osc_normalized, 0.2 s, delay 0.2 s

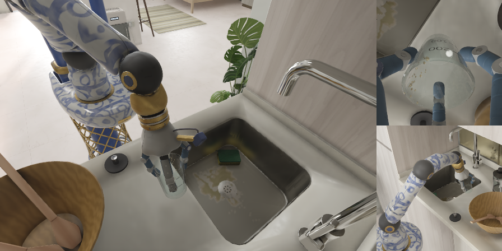R 624 -14 293, 31 -2 -95, 2 -100 3, 61, tips 0 -39 146, 33 19 146, -33 19 146. Camera 820 -145 710, -51 47 -72, 66 75 3

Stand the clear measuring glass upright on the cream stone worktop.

[-0.070, -0.179, -0.047, 0.041, 0.162, -0.116, 0.35, 0.000, 0.000, 0.000, 0.000, 0.000, 0.000, 0.000, 0.000, 0.000]
